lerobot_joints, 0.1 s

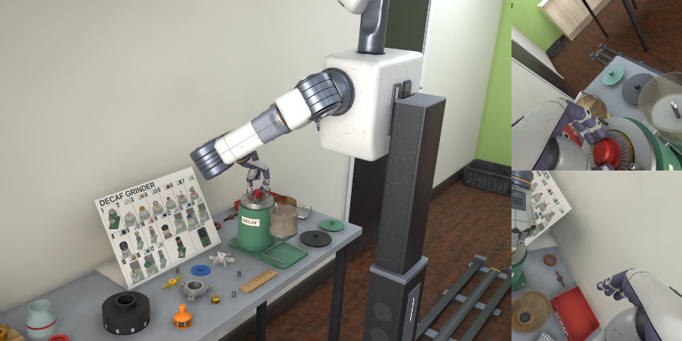R joints 5 53 2 126 62 -79 0, 450 -300 396, 0 0 -100, 87 50 0, 96, tips 15 -12 123, 21 106 124, 4 106 125, -13 107 122, -28 104 102. L joints 51 23 -78 86 83 -57 -51, 451 -26 220, 0 1 -100, 22 98 1, 31, tips 15 -24 125, 23 -70 125, 6 -70 125, -10 -40 66, -21 -39 60. Torso joints 921. Base. Camera -642 1353 961, 58 -73 -36, -77 -63 3
{"right_j1.pos": 4.6, "right_j2.pos": 52.6, "right_j3.pos": 2.1, "right_j4.pos": 125.8, "right_j5.pos": 61.8, "right_j6.pos": -79.2, "right_j7.pos": -0.1, "right_grip.pos": 100, "right_thumb_x.pos": 15.0, "right_thumb_y.pos": -12.1, "right_thumb_z.pos": 123.0, "right_index_x.pos": 21.1, "right_index_y.pos": 105.7, "right_index_z.pos": 124.2, "right_middle_x.pos": 3.9, "right_middle_y.pos": 106.3, "right_middle_z.pos": 125.3, "right_ring_x.pos": -12.5, "right_ring_y.pos": 106.7, "right_ring_z.pos": 121.6, "right_little_x.pos": -28.1, "right_little_y.pos": 104.4, "right_little_z.pos": 102.2, "left_j1.pos": 51.3, "left_j2.pos": 23.2, "left_j3.pos": -78.1, "left_j4.pos": 86.3, "left_j5.pos": 83.0, "left_j6.pos": -57.4, "left_j7.pos": -51.0, "left_grip.pos": 32, "left_thumb_x.pos": 15.0, "left_thumb_y.pos": -24.1, "left_thumb_z.pos": 124.7, "left_index_x.pos": 23.4, "left_index_y.pos": -69.9, "left_index_z.pos": 125.4, "left_middle_x.pos": 6.3, "left_middle_y.pos": -70.0, "left_middle_z.pos": 125.5, "left_ring_x.pos": -10.0, "left_ring_y.pos": -40.3, "left_ring_z.pos": 65.9, "left_little_x.pos": -21.1, "left_little_y.pos": -39.4, "left_little_z.pos": 59.7, "t1.pos": 920.8, "forward.pos": 0.0, "left.pos": 0.0, "turn_left.pos": 0.0}

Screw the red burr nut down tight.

{"right_j1.pos": 4.7, "right_j2.pos": 52.7, "right_j3.pos": 2.0, "right_j4.pos": 125.8, "right_j5.pos": 61.8, "right_j6.pos": -79.3, "right_j7.pos": -0.1, "right_grip.pos": 100, "right_thumb_x.pos": 14.9, "right_thumb_y.pos": -12.0, "right_thumb_z.pos": 123.1, "right_index_x.pos": 21.1, "right_index_y.pos": 105.6, "right_index_z.pos": 124.2, "right_middle_x.pos": 3.9, "right_middle_y.pos": 106.3, "right_middle_z.pos": 125.3, "right_ring_x.pos": -12.6, "right_ring_y.pos": 106.7, "right_ring_z.pos": 121.6, "right_little_x.pos": -28.1, "right_little_y.pos": 104.4, "right_little_z.pos": 102.2, "left_j1.pos": 45.7, "left_j2.pos": 26.9, "left_j3.pos": -75.6, "left_j4.pos": 96.4, "left_j5.pos": 59.9, "left_j6.pos": -50.8, "left_j7.pos": -15.4, "left_grip.pos": 32, "left_thumb_x.pos": 14.7, "left_thumb_y.pos": -23.6, "left_thumb_z.pos": 124.7, "left_index_x.pos": 23.4, "left_index_y.pos": -69.9, "left_index_z.pos": 125.4, "left_middle_x.pos": 6.3, "left_middle_y.pos": -70.2, "left_middle_z.pos": 125.5, "left_ring_x.pos": -10.1, "left_ring_y.pos": -40.3, "left_ring_z.pos": 65.6, "left_little_x.pos": -21.7, "left_little_y.pos": -39.3, "left_little_z.pos": 59.3, "t1.pos": 920.4, "forward.pos": 0.0, "left.pos": 0.0, "turn_left.pos": 0.0}
